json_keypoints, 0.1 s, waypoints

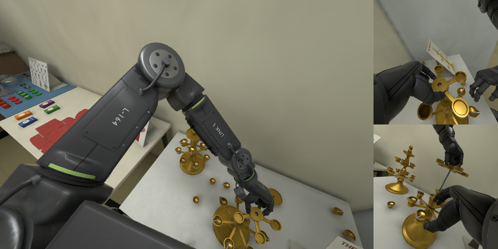R 139 -141 922, 45 27 -85, 89 -16 42, 50, tips 13 8 105, 20 70 105, 5 70 105, -9 34 56, -18 33 50. L 269 -156 1042, -43 -7 -90, -16 99 0, 17, tips 13 -20 104, 13 -62 105, 5 -38 53, -8 -36 47, -18 -36 43. Base. Camera 128 24 1513, 66 22 -72, 32 -95 0
{"right": {"points": [85.0, -173.4, 1024.3, 108.2, -135.5, 907.5, 170.4, -146.8, 937.1], "thumb": [12.8, 7.8, 104.8], "index": [20.4, 70.0, 105.4], "middle": [5.2, 70.3, 105.3], "ring": [-8.6, 34.0, 55.6], "little": [-18.0, 32.9, 50.1]}, "left": {"points": [320.8, -147.7, 1150.3, 266.3, -137.6, 1042.2, 272.1, -174.4, 1042.3], "thumb": [13.1, -19.9, 104.2], "index": [13.0, -61.8, 105.1], "middle": [5.4, -37.7, 52.8], "ring": [-8.1, -36.1, 46.7], "little": [-18.5, -35.5, 42.9]}, "base": [0.0, 0.0, 0.000]}

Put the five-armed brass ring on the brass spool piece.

{"right": {"points": [84.1, -173.2, 1023.9, 107.8, -136.0, 906.8, 170.6, -147.8, 937.1], "thumb": [11.9, 7.3, 104.7], "index": [20.3, 70.1, 105.4], "middle": [5.2, 70.4, 105.3], "ring": [-8.7, 33.8, 54.7], "little": [-17.4, 33.4, 49.3]}, "left": {"points": [320.7, -147.2, 1100.3, 267.3, -145.3, 992.3, 271.1, -166.7, 992.2], "thumb": [17.3, -56.0, 87.1], "index": [18.6, -25.6, 88.6], "middle": [5.5, -37.2, 53.2], "ring": [-8.2, -36.2, 46.4], "little": [-18.2, -35.5, 42.9]}, "base": [-0.1, 0.4, 0.001]}
